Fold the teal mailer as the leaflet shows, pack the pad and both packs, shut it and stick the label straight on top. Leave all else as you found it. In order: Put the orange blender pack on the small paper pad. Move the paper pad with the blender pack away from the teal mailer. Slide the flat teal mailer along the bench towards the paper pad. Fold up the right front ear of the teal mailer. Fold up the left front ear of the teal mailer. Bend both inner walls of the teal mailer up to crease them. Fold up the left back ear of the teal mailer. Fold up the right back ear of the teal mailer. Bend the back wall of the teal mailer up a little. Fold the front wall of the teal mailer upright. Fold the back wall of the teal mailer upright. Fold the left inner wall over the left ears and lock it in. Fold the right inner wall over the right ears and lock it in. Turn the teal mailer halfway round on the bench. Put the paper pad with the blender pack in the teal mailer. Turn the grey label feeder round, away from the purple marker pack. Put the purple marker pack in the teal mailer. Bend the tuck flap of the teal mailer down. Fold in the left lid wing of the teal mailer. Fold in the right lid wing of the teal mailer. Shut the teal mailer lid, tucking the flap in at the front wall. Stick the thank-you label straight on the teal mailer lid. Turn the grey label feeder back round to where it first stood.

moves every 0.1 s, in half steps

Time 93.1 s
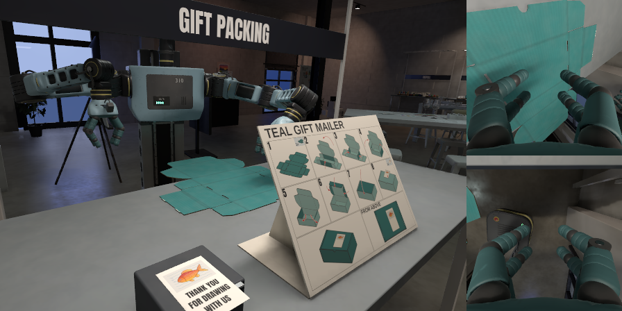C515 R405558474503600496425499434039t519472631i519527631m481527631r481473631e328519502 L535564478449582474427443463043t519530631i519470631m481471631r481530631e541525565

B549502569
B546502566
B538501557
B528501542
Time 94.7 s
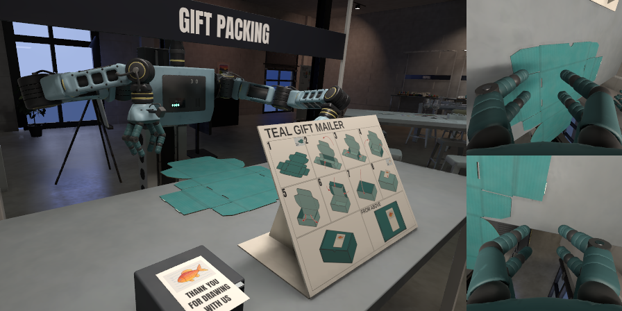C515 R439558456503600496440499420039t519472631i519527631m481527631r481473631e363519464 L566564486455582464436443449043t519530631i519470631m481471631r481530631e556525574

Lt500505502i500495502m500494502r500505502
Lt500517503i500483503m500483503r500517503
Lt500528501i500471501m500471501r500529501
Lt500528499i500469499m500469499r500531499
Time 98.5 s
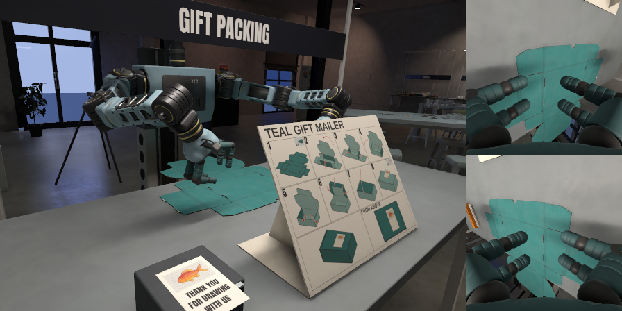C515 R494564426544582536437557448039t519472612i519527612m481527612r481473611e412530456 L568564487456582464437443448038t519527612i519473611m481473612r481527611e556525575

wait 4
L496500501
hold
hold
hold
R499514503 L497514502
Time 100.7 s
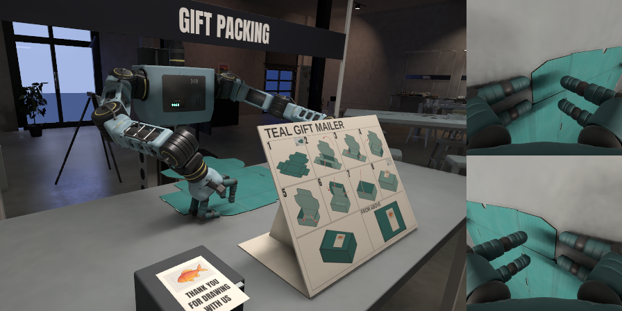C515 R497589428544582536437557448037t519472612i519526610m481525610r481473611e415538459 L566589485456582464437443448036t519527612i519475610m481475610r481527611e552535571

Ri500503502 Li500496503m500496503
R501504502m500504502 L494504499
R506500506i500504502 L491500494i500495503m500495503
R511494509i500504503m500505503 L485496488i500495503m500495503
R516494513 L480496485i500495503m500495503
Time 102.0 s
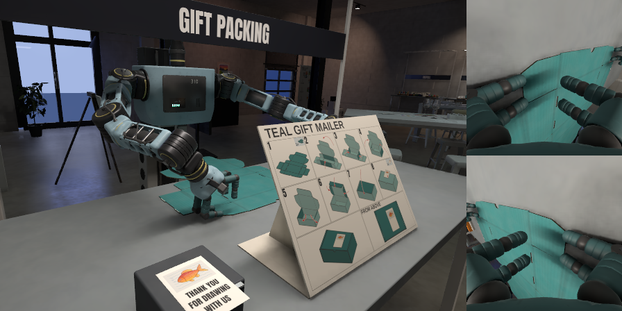C515 R499586429550576541441564452041t519472612i519530614m481530614r481473611e415539459 L564586483450577459441436451041t519527612i519470614m481469614r481527611e552535571

Ri500498497 Li500502498m500502497
R505494511i500497497m500498497 Lm500503497
L489496495i500502497m500503497
Rm500499498 Lm500503497
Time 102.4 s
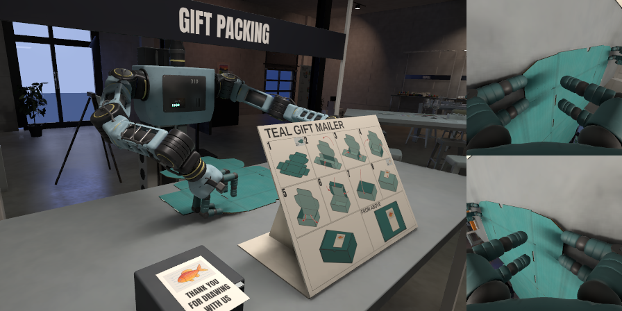C515 R499585429551575541442566452039t519472612i519528612m481527612r481473611e415539459 L564585483449575458442434452039t519527612i519472612m481471613r481527611e552536572

Ri500498498 Li500502498
hold
Lm500502498
hold
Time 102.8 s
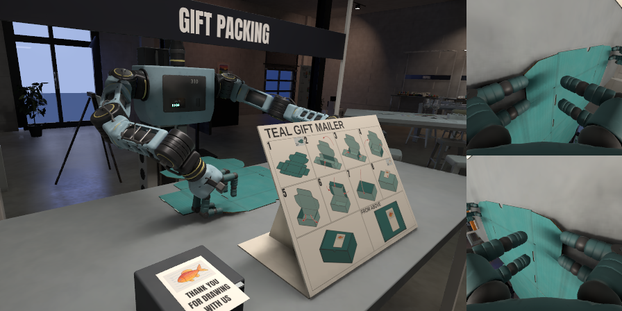C515 R499585429551575541442566452038t519472612i519527611m481526611r481473611e415539459 L564585484449575458442434452037t519527612i519473611m481473611r481527611e552536572

R507498510504498495500m500501500 L488496493498500504500
R504492509509498489500 L488490493491500511500
R503484508518500480500 L487482492483500521500m500501499
R504476509523500473500i500500499m500502501 L487474492476500528500i500499500
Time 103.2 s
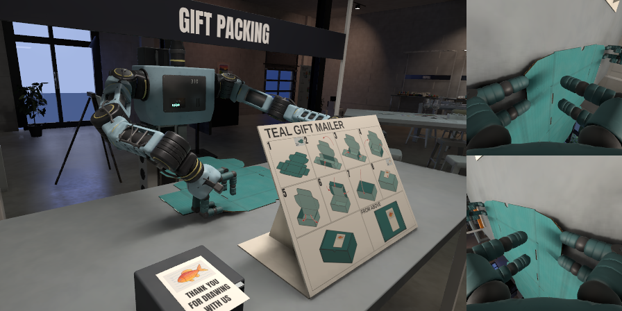C515 R498584429554571544445570455038t519472612i519526611m481526610r481473611e415539459 L564584483446571456445430455037t519527612i519474610m481473611r481527611e552536572

R505472511525500469500i500501500 L486470490475498531500
R509470513518498476500i500501501 L483470490481498522500i500498501
R513470515m500503502 L479472487m500499501
R517470518 L478472486i500498502m500497503
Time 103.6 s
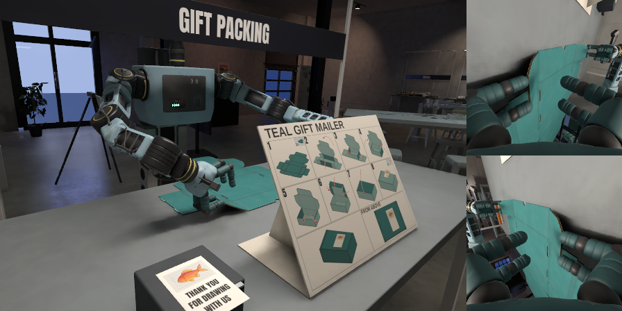C515 R499579430563559551455581463037t519472612i519526610m481526610r481473611e414540460 L563579482438559449455419463037t519527612i519474611m481477607r481527611e551538572

R519472521i500502502m500504503 L477474484m500495505
R524478525 L473480482498500501500m500494506
R529488529499500503500i500503502 L467488476502500499500m500493507e500492493
R536496536498500504500i500503503m500505504 L461494471502500496500m500492507
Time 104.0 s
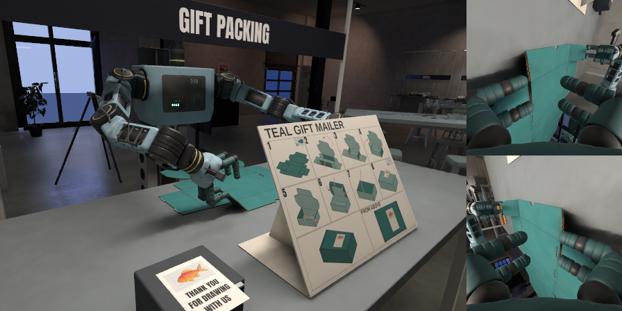C515 R502574432563559550454580462036t519472612i519525609m481524609r481473611e414540460 L559574479438559449454419462038t519527612i519472612m481480606r481527611e552537572

R544502540497500507500 L455500465506500494500m500489509
R549510544496498508500i500506505m500508506 L453506462506500494500m500485511
R551516547496498508500i500510506m500511507e523500506 L452512460506500491500m500480513
R551524547495500511500m500514508 L453520462508498490500m500475514
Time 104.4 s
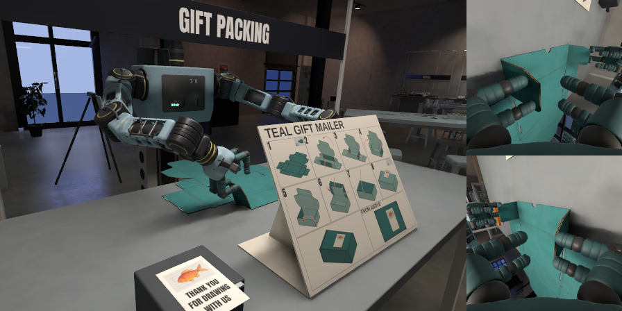C515 R509574439559565549450576459036t519472612i519524610m481522609r481473611e418539460 L552574473440564452450423459038t519527612i519472612m481474613r481527611e551535568

R552526545492502510500i500512507m500517509 L453518459507498488500m500477509
R544514540491502511500i500502501m500512505 L453514466508498487500m500494501
R536518539488500511500i500499498 L454518471510500486500m500500498
R531530532487500513500i500498498m500505501 L462530475512500485500m500505495
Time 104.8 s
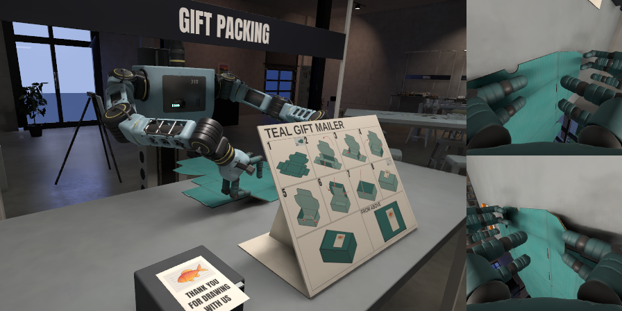C515 R517578445554571545445570455040t519472612i519528612m481533616r481473611e422539461 L544578467446571456445430455038t519527612i519472612m481467616r481527611e549535565

R528540524487500516500m500502499 L471538479513500484500m500506495
R521540517487500516500m500501498 L480540485513500484500m500505496
R513534513487500513500m500500497 L484534491512500485500
R506524508490500509500m500499497 L491524497508500487500
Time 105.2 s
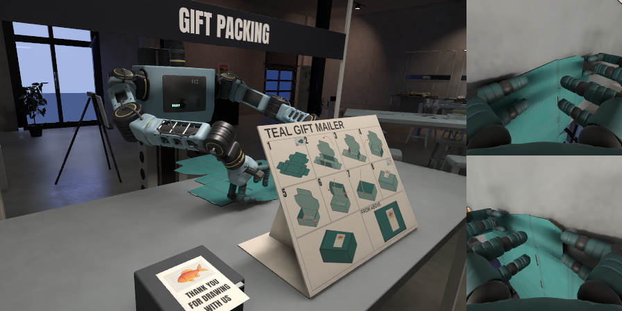C515 R521585448547579539439562450039t519472612i519528612m481530614r481473611e427538464 L541585464452579462439439450038t519527612i519472612m481472612r481527611e546535560

R499514506493502507500m500500497
R496492501m500500497 L501490504
R489466495 L507466510501500497500
R479432490m500501499 L515432519
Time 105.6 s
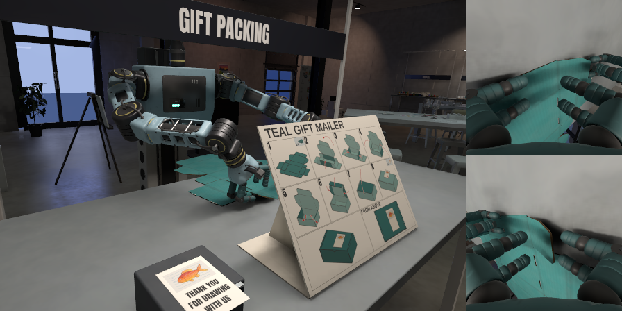C515 R520583447546581537437559449039t519472612i519528612m481527611r481473611e427538463 L542583465455581463437441449038t519527612i519472612m481473612r481527611e546534559

R467408486m500501500 L522408529e527460525
R442406486498498501500 L527408551
R418424485m500501501 L530426576
R388458488e399496472 L534458607502500499500
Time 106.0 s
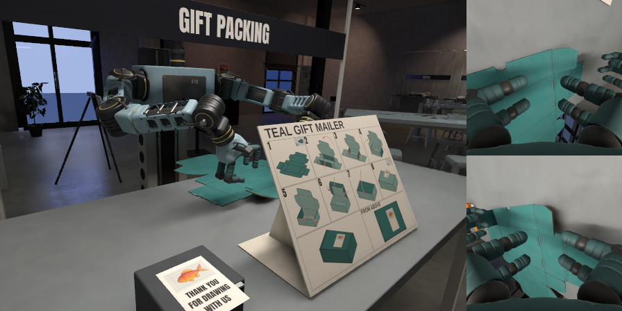C515 R510569444545581536437558448039t519472612i519528612m481527611r481473611e419534459 L547569474455581462437442449038t519527612i519472612m481473612r481527611e553528568

R370486489501500502500e380504479 L537484627
R358512487 L541510636
R355526482 L547526637
R357538478501498502500 L550540635503502501500
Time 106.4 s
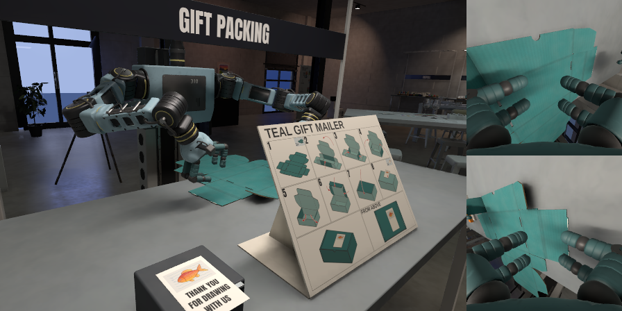C515 R487570441545582536437558448039t519472612i519528612m481528612r481473611e397535456 L554570496456582462437442448038t519527612i519472612m481473612r481527611e558528589

R362548475 L551548630
R378560476 L547560616
R397568480 L539568597
R429570488 L526570567
